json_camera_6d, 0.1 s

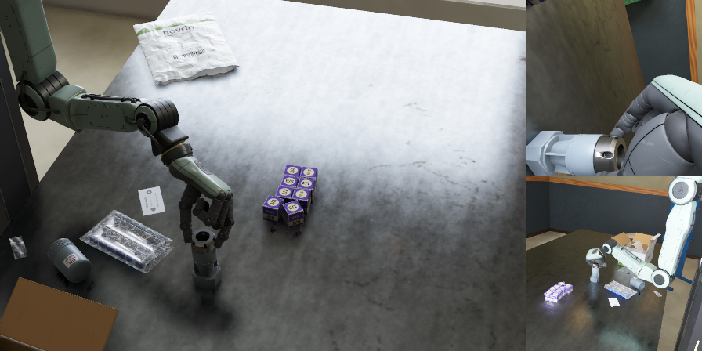R -119 125 1781, -12 99 9, 96 14 -24, 27, tips 19 24 148, 20 85 150, 8 54 76, -14 52 67. Camera 1392, -3 -75 -66
{"arm": {"position": [-0.119, 0.125, 1.781], "rotation": [0.250, -0.056, 0.967, 0.961, 0.137, -0.241], "gripper": 0.027, "thumb": [0.019, 0.024, 0.148], "index": [0.020, 0.085, 0.150], "middle": [0.008, 0.054, 0.076], "ring": [-0.014, 0.052, 0.067]}}

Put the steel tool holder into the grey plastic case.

{"arm": {"position": [-0.120, 0.126, 1.782], "rotation": [0.250, -0.057, 0.967, 0.961, 0.138, -0.240], "gripper": 0.029, "thumb": [0.019, 0.022, 0.149], "index": [0.020, 0.088, 0.150], "middle": [0.008, 0.053, 0.076], "ring": [-0.014, 0.052, 0.067]}}
